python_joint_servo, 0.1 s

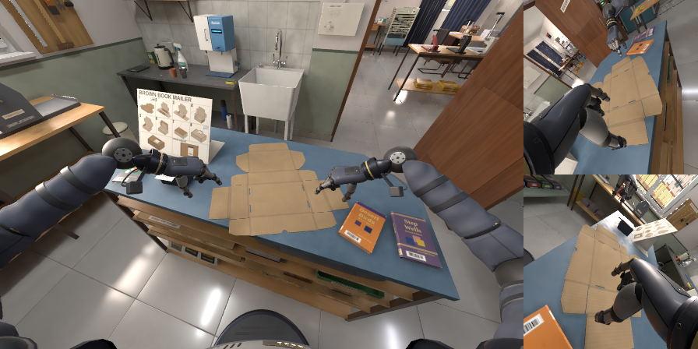R joints 38 56 -36 97 100 -71 -54, 505 -243 101, 3 14 -99, 23 96 14, 57, tips 15 -2 124, 15 96 125, 6 44 75, -10 40 66, -22 39 59. L joints 48 61 -45 112 99 -59 -32, 483 180 166, 7 -20 -98, -34 91 -21, 57, tips 15 2 124, 15 -96 125, 6 -44 74, -10 -40 66, -21 -39 60. Torso joints 728. Base. Head 0 46. Camera 132 0 591, 70 0 -72, 0 -100 0
right.servo_j([0.669, 0.970, -0.628, 1.688, 1.742, -1.248, -0.935])
right.gripper.move(0.057)
right.move_thumb(0.015, -0.002, 0.124)
right.move_index(0.015, 0.096, 0.125)
right.move_middle(0.006, 0.044, 0.075)
right.move_ring(-0.010, 0.040, 0.066)
right.move_little(-0.022, 0.039, 0.059)
left.servo_j([0.835, 1.067, -0.793, 1.958, 1.725, -1.036, -0.555])
left.gripper.move(0.057)
left.move_thumb(0.015, 0.002, 0.124)
left.move_index(0.015, -0.096, 0.125)
left.move_middle(0.006, -0.044, 0.074)
left.move_ring(-0.010, -0.040, 0.066)
left.move_little(-0.021, -0.039, 0.060)
torso.move(0.728)
base.move(0.000, 0.000, 0.000)
head.move(-0.001, 0.800)

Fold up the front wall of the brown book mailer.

right.servo_j([0.633, 0.953, -0.636, 1.660, 1.728, -1.222, -0.985])
right.move_index(0.015, 0.096, 0.126)
right.move_little(-0.021, 0.039, 0.059)
left.servo_j([0.859, 0.934, -0.844, 1.822, 1.594, -0.999, -0.511])
left.move_index(0.016, -0.096, 0.126)
